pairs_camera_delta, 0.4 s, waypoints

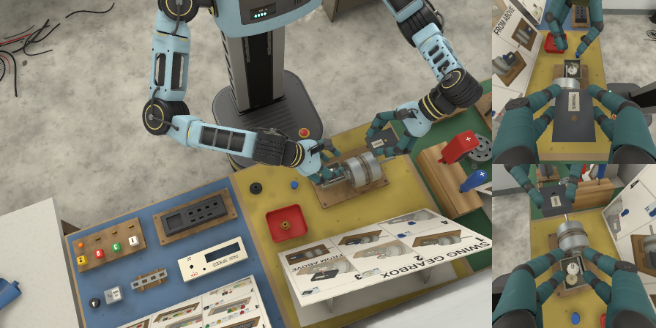R 216 0 1081, 75 15 64, 12 93 -36, 26, tips 19 -21 131, 19 21 131, -19 21 131, -19 -21 131. L 335 -56 1073, -60 49 63, -35 -87 35, 36, tips 19 26 131, 19 -26 131, -19 -33 132, -19 33 132. Base. Camera 1165, -7 -35 -93

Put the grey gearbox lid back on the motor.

R: position x=-69 y=+21 z=+16 rotation rx=+1.2 ry=+7.0 rz=+18.4 grip=+5 thumb thumb_x=+0 thumb_y=-3 thumb_z=+0 index index_x=+0 index_y=+3 index_z=+0 middle middle_x=+0 middle_y=+2 middle_z=+0 ring ring_x=+0 ring_y=-2 ring_z=+0 | L: position x=-85 y=+35 z=-3 grip=+1 thumb thumb_x=+0 thumb_y=-1 thumb_z=+0 index index_x=+0 index_y=+0 index_z=+0 middle middle_x=+0 middle_y=+43 middle_z=-18 ring ring_x=+0 ring_y=-44 ring_z=-19 | base forward=+0 left=+0 turn_left=+0.0
